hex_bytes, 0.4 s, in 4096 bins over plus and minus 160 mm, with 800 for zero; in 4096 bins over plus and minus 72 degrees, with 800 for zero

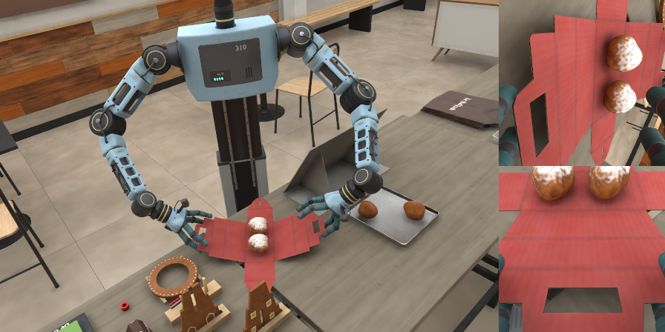R -241 883 960, 79 62 -1, -2 1 -100, 112, tips 19 -66 131, 19 66 131, -19 66 131, -19 -66 131. L 121 847 933, -74 67 1, -67 -74 1, 96, tips 19 56 131, 19 -56 131, -19 -56 131, -19 56 131. Base. Camera 939, -5 55 83, 100 10 0

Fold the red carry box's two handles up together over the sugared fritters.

BA980B85B8008008000008008008008008008008008008008008008007FAC267BA81A7F680523C800800800800800800800800800800800800800800800
